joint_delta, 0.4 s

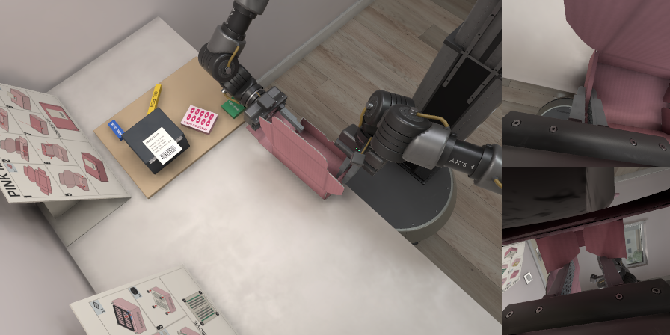R joints 36 29 -70 38 -65 63 160, 416 -193 56, -3 99 -15, -100 -3 -1, 42. L joints 33 1 -75 85 -64 -81 140, 401 -30 40, 42 1 -91, 2 -100 0, 6. Torso joints 929. Base. Camera 742 107 864, -22 -34 -91, -74 67 -7

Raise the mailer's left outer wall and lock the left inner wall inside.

R509494467479517521508502 L529503436477566544495494 T499 B500500500
